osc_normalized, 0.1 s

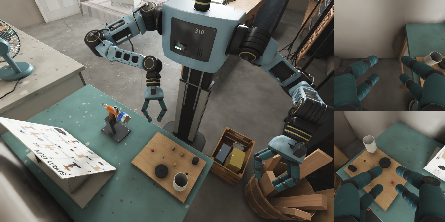R 404 8 1040, 57 42 -71, 59 -81 0, 22, tips 19 -19 131, 19 19 131, -19 19 131, -19 -19 131. L 440 437 1093, 70 -6 -71, -9 -100 0, 39, tips 19 28 131, 19 -27 131, -19 -27 131, -19 27 131. Base. Camera 737 248 1559, -58 -32 -75, -52 85 4

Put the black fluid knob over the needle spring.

[0.006, 0.006, -0.002, 0.000, 0.000, 0.000, 0.61, 0.000, 0.000, 0.000, 0.000, 0.000, 0.000, 0.000, 0.000, 0.000, 0.000, 0.000, 0.000, 0.006, 0.007, -0.005, 0.000, 0.000, 0.000, 0.31, 0.000, 0.000, 0.000, 0.000, 0.000, 0.000, 0.000, 0.000, 0.000, 0.000, 0.000, 0.000, 0.037, 0.026, 0.061]
